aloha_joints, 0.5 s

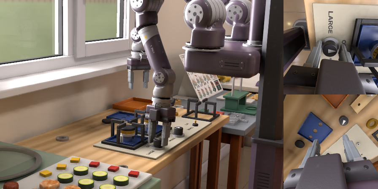R joints 1 52 19 84 1 26 37, 493 -192 142, -1 0 -100, -61 -79 0, 59. L joints -14 41 67 99 13 -27 83, 212 176 35, 1 10 -99, 99 -16 0, 45. Torso joints 874. Base. Camera -432 1540 514, 45 -87 -21, -88 -47 3
[-0.236, 0.722, 1.167, 1.729, 0.221, -0.477, 1.445, 0.48, 0.011, 0.902, 0.334, 1.462, 0.010, 0.451, 0.641, 0.63, 0.874, 0.000, 0.000, 0.000]

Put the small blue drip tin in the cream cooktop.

[-0.223, 0.677, 1.161, 1.776, 0.224, -0.469, 1.430, 0.48, -0.008, 0.920, 0.343, 1.456, 0.014, 0.431, 0.761, 0.18, 0.874, 0.000, 0.000, 0.000]
